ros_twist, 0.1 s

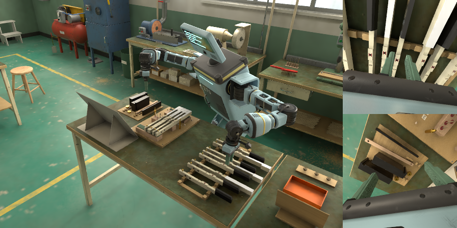R 490 -288 223, 0 0 -100, 35 94 0, 110. L 343 540 83, 0 0 -100, 92 40 0, 26. Base. Camera 1137 1406 1032, -39 -77 -50, -90 44 1

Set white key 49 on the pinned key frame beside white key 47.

right_twist: {linear: {x: 0.000, y: 0.000, z: 0.000}, angular: {x: 0.00, y: 0.00, z: 0.00}}
right_gripper: {position: 0.110}
left_twist: {linear: {x: 0.000, y: 0.000, z: 0.000}, angular: {x: 0.00, y: 0.00, z: 0.00}}
left_gripper: {position: 0.026}
cmd_vel: {linear: {x: -0.029, y: -0.089}, angular: {z: 0.00}}
